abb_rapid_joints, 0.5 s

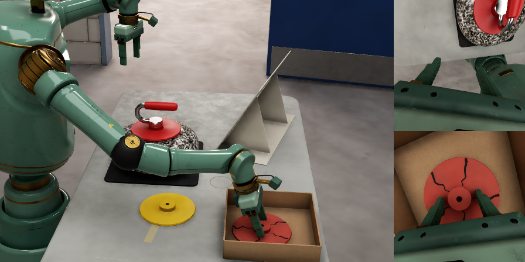R joints 56 46 -47 56 72 -74 52, 613 -498 27, 32 -14 -94, -44 -90 -1, 65. L joints 101 38 -72 126 151 -132 -83, 369 137 313, -1 0 -100, -66 -75 0, 75. Torso joints 288. Base. Camera 74 -1718 990, 25 86 -46, 96 -27 1
T_ROB_R: MoveAbsJ [56.1,45.6,-47.2,56.1,72.0,-73.8,51.8], vmax, fine, tool0;
T_ROB_R: g_MoveTo 64.8;
T_ROB_L: MoveAbsJ [100.9,38.4,-71.7,126.4,151.5,-132.2,-82.6], vmax, fine, tool0;
T_ROB_L: g_MoveTo 74.9;
Set_torso [287.6];
Set_base [0.0,0.0,0.0];

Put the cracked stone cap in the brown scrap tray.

T_ROB_R: MoveAbsJ [57.2,48.4,-46.3,61.6,74.5,-79.5,55.4], vmax, fine, tool0;
T_ROB_R: g_MoveTo 65.1;
Set_base [0.0,-0.1,0.0];
